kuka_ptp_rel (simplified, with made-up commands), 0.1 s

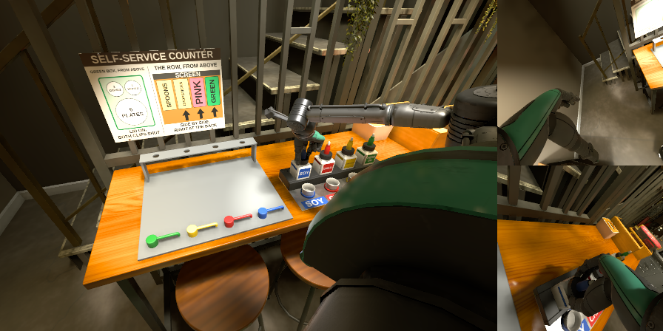R joints 42 97 -56 101 53 -77 97, 365 -621 112, -1 -2 -100, 14 -99 1, 38, tips 15 19 125, 24 71 126, 6 72 125, -10 41 57, -22 41 52. L joints 22 118 24 99 118 -92 19, 327 375 537, 0 0 -100, -100 0 0, 96, tips 15 12 123, 21 -106 124, 4 -106 125, -13 -107 122, -28 -104 102. Torso joints 398. Base. Head -45 36. Camera 69 -62 522, 57 -57 -59, -71 -71 1

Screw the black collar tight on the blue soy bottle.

R: PTP_REL {A1 -0.71, A2 3.56, A3 -1.86, A4 1.17, A5 1.73, A6 10.12, A7 -9.08}
R: GRIP(41.1)
R: SET_thumb({thumb_x -0.7, thumb_y -1.5, thumb_z -0.1})
R: SET_index({index_x 0.0, index_y 1.8, index_z 0.0})
L: PTP_REL {A1 -0.24, A2 0.11, A3 0.04, A4 -0.10, A5 0.04, A6 0.14, A7 -0.04}
